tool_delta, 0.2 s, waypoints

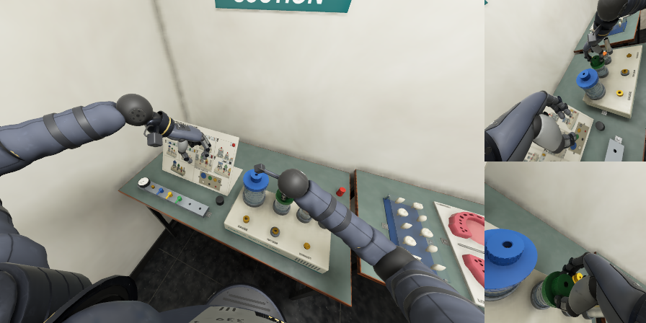R 167 521 333, 0 100 1, 53 -1 85, 34, tips 14 21 124, 24 69 125, 7 70 125, -10 43 56, -22 42 51. L -154 390 388, 0 100 0, -88 0 -48, 34, tips 15 -22 125, 24 -71 125, 7 -71 126, -10 -41 65, -21 -39 60. Base. Camera 1471, 0 73 69, 100 0 0

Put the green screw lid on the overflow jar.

R500499507500498515485t503527493i498489498m500487496r500500500l500500500 L499499501500500500499t500500500i500500500m500500500r500500499l500500500 B500500500
